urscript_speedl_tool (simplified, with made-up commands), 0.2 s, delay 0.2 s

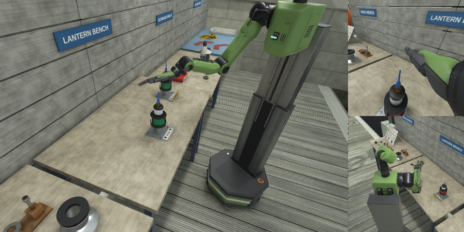R -59 521 906, -24 86 -45, -97 -25 4, 30, tips 55 104 75, 27 143 97, 5 154 102, -17 144 98. Base. Camera 778, 3 59 80, 100 -5 0

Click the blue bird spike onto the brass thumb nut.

speedl(in_tool([0.023, 0.026, 0.046, -0.12, -0.28, -0.66]), a=5)
rq_move(175)
set_thumb([0.000, 0.000, 0.000])
set_index([0.000, 0.000, 0.000])
set_middle([0.000, 0.000, 0.000])
set_ring([0.000, 0.000, 0.000])
set_base([0.000, 0.000, 0.00])
